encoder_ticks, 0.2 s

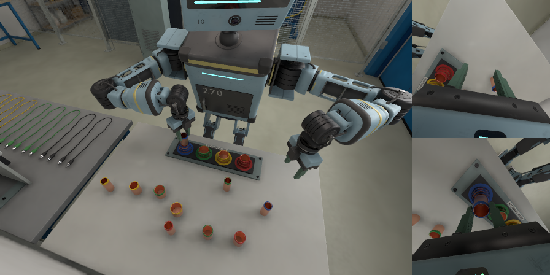R joints 100 37 -81 137 85 -98 39, 309 -124 112, -1 0 -100, -87 49 1, 36. L joints 114 75 -87 130 94 -93 -6, 368 330 153, 1 -1 -100, 87 49 0, 58. Torso joints 446. Base. Camera 801 143 727, -62 -20 -75, -31 95 0
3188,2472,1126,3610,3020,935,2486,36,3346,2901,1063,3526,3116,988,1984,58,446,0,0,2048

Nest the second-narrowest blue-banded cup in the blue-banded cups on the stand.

3178,2473,1116,3609,3002,941,2483,25,3346,2901,1063,3526,3116,988,1984,58,446,0,0,2048
